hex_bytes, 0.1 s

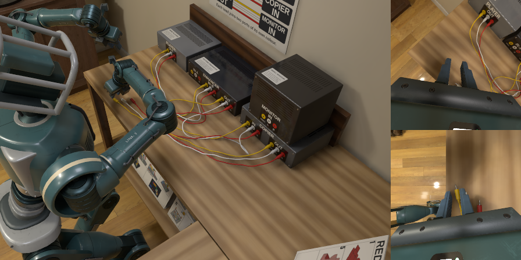R -311 944 1071, -37 87 34, 68 0 73, 19. L -304 789 1181, 18 86 47, 93 0 -36, 23. Base. Camera 993, 1 73 68, 100 -2 0

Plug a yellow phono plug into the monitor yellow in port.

7CA80086A800800800D2D800800800800800800CB4800800800
